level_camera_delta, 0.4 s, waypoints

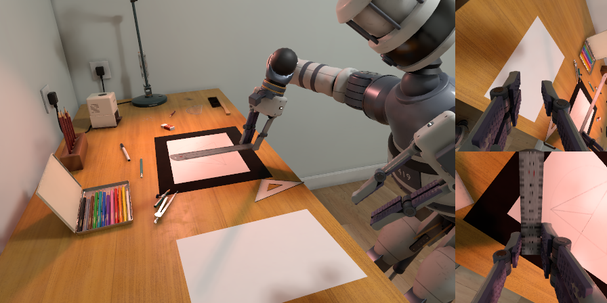R 47 381 853, -38 92 -6, -72 -26 64, 24. L 189 277 386, -67 73 15, -61 -66 44, 28. Camera 1201, -2 43 90, 100 6 0

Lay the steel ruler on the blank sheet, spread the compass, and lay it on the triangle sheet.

R539500354488498487490 L500500500500500500500
